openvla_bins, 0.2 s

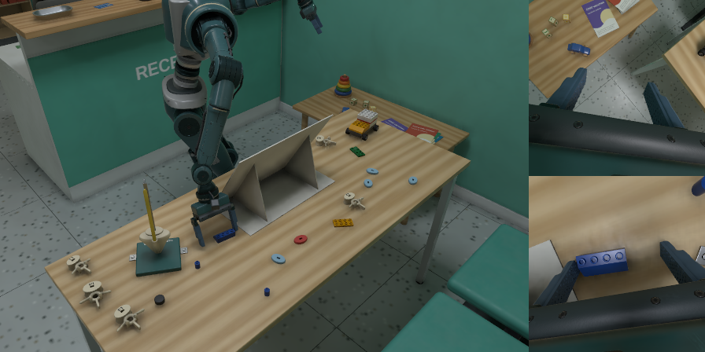R -143 183 1412, 20 92 33, -81 35 -47, 110. L 261 -700 2130, 52 73 44, -14 58 -80, 78. Base. Camera 1006, 0 -80 -59

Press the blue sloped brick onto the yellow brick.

129 128 128 128 128 128 255 128 128 128 128 128 128 182 128 128 128
